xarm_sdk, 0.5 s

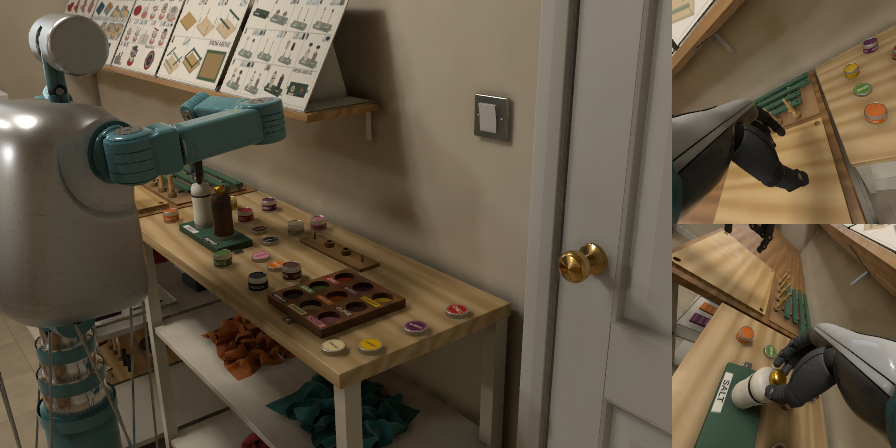R 481 73 158, 0 0 -100, 60 80 0, 25, tips 15 21 124, 24 63 125, 6 59 126. L 428 400 174, 1 -10 -100, -99 -10 0, 43, tips 15 -7 125, 15 -86 125, 6 -44 74. Base. Camera -679 -1354 656, 73 60 -34, 63 -78 -4
right.set_servo_cartesian([481.0, 72.7, 157.8, -180.0, 0.0, 142.9])
right.set_gripper_position(222)
right.move_thumb(15.3, 21.0, 124.1)
right.move_index(23.7, 62.9, 125.0)
right.move_middle(6.5, 59.3, 125.6)
left.set_servo_cartesian([427.7, 400.2, 174.1, -179.9, -5.7, -84.2])
left.set_gripper_position(382)
left.move_thumb(14.9, -6.7, 124.6)
left.move_index(14.8, -86.0, 125.2)
left.move_middle(6.5, -43.6, 74.4)
base.move(0.0, 0.0, 0.0)

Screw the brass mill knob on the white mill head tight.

right.set_servo_cartesian([480.8, 72.6, 155.6, -180.0, 0.0, 127.6])
right.set_gripper_position(190)
right.move_thumb(15.4, 20.9, 124.1)
right.move_index(23.7, 55.8, 125.0)
right.move_middle(6.5, 58.7, 125.4)
left.set_gripper_position(383)
left.move_thumb(14.9, -6.8, 124.7)
left.move_index(14.8, -86.2, 125.2)
left.move_middle(6.5, -43.6, 74.5)
base.move(-0.1, 0.2, 0.0)
